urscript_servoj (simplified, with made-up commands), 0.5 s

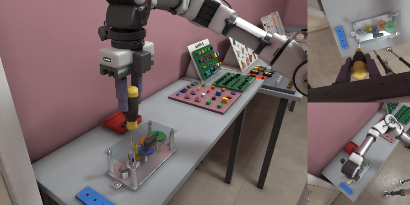R joints -19 113 -80 94 -67 98 -82, 411 471 1053, 2 0 -100, 32 -95 1, 33. Torso joints 591. Base. Camera 12 692 1275, 73 -52 -44, -58 -82 1
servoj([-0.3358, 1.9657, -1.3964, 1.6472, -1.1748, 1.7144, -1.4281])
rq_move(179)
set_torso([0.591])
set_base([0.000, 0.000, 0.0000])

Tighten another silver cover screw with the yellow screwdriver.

servoj([-0.3415, 2.0082, -1.4444, 1.6262, -1.1284, 1.6871, -0.2538])
rq_move(200)
set_base([0.000, 0.000, 0.0001])
